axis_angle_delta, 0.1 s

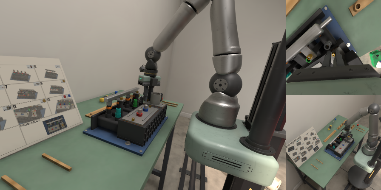R 369 -12 107, 0 0 -100, -53 -85 0, 15. Base. Camera 135 655 311, 35 -90 -26, -91 -39 12

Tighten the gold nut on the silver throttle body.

position: 0.0 0.1 0.0; rotation: 0.00 0.00 1.00 20.0
